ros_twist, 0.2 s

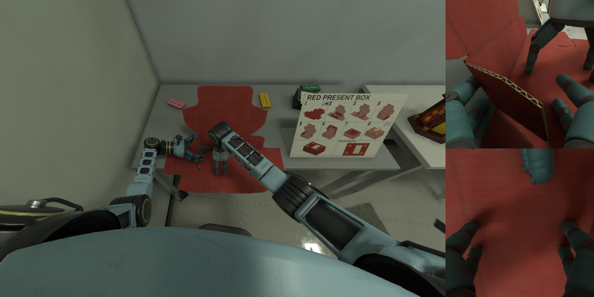R 439 65 795, 0 0 -100, 99 13 0, 106, tips 19 -61 131, 19 61 131, -19 62 131, -19 -61 132. L 491 170 809, 30 -90 -31, -95 -31 0, 88, tips 19 53 131, 19 -51 132, -19 -53 131, -19 54 131. Base. Head 8 58. Camera 118 10 1433, 53 7 -85, 14 -99 0

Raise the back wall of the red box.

right_twist: {linear: {x: 0.000, y: 0.000, z: 0.000}, angular: {x: 0.00, y: 0.00, z: 0.00}}
right_gripper: {position: 0.103}
right_thumb: {thumb_x: 0.000, thumb_y: 0.000, thumb_z: 0.000}
right_index: {index_x: 0.000, index_y: 0.003, index_z: 0.000}
right_middle: {middle_x: 0.000, middle_y: 0.000, middle_z: 0.000}
right_ring: {ring_x: 0.000, ring_y: 0.000, ring_z: 0.000}
left_twist: {linear: {x: 0.000, y: 0.000, z: 0.000}, angular: {x: 0.00, y: 0.00, z: 0.00}}
left_gripper: {position: 0.073}
left_thumb: {thumb_x: 0.000, thumb_y: 0.000, thumb_z: 0.000}
left_index: {index_x: 0.000, index_y: 0.000, index_z: 0.000}
left_middle: {middle_x: 0.000, middle_y: 0.000, middle_z: 0.000}
left_ring: {ring_x: 0.000, ring_y: 0.000, ring_z: 0.000}
cmd_vel: {linear: {x: 0.000, y: 0.000}, angular: {z: 0.00}}
head: {pan: 0.00, tilt: 0.00}
